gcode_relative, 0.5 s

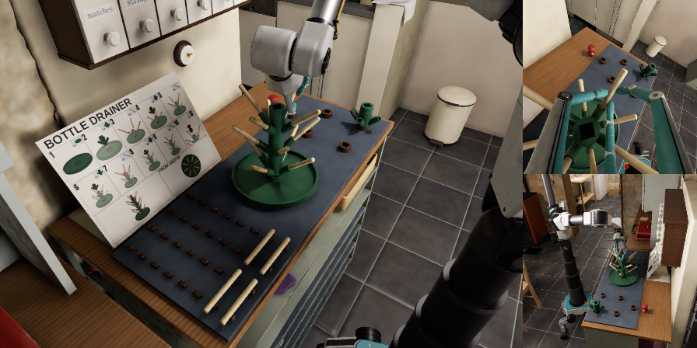R 445 -355 252, -4 -70 -71, -97 21 -15, 19, tips 0 -11 199, 16 10 200, -15 10 200. Camera 333 480 723, 17 -73 -66, -97 -23 0

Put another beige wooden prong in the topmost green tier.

G91 G1 X1.0 Y2.2 Z-2.2 A0.0 B0.0 C0.0 S3.6
